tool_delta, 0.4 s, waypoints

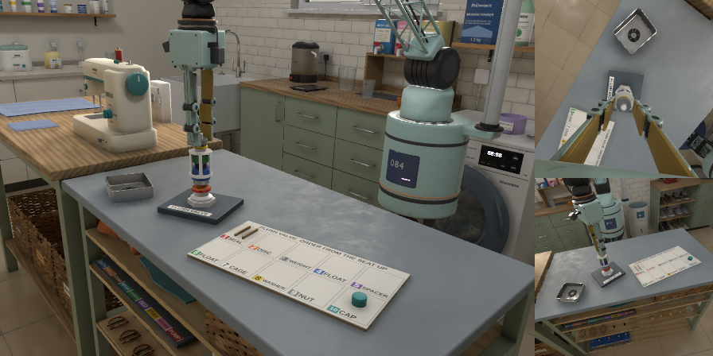R -156 275 1094, 0 100 0, 39 0 92, 45. Camera 477, 1 33 94, 100 -3 0

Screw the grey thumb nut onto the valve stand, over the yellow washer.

R500500500500500423500
